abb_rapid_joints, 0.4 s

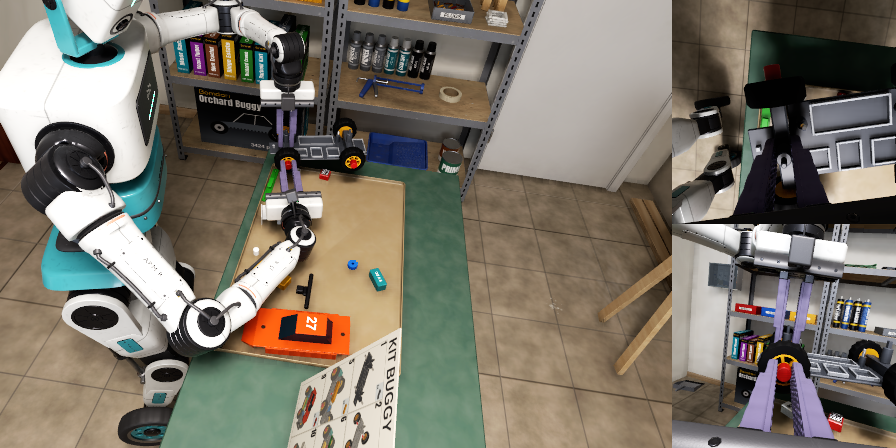R joints 43 35 -70 91 -26 39 -105, 427 78 146, 0 100 1, 100 1 0, 17. L joints 84 42 -79 109 -92 99 156, 428 173 155, 0 1 -100, 100 -1 0, 17. Torso joints 387. Base. Camera 334 -836 901, 17 67 -72, 98 -15 9
T_ROB_R: MoveAbsJ [42.9,34.9,-70.2,91.0,-25.8,39.0,-104.6], vmax, fine, tool0;
T_ROB_R: g_MoveTo 16.7;
T_ROB_L: MoveAbsJ [84.5,42.2,-79.1,109.1,-91.5,98.5,155.7], vmax, fine, tool0;
T_ROB_L: g_MoveTo 17.2;
Set_torso [387.0];
Set_base [0.0,0.0,0.0];

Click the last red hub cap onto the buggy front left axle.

T_ROB_R: MoveAbsJ [42.7,33.4,-70.3,90.8,-25.9,39.2,-104.8], vmax, fine, tool0;
T_ROB_R: g_MoveTo 0.4;
T_ROB_L: MoveAbsJ [84.2,42.1,-78.3,110.2,-91.4,96.7,156.2], vmax, fine, tool0;
T_ROB_L: g_MoveTo 0.3;
Set_base [0.0,-0.1,0.0];
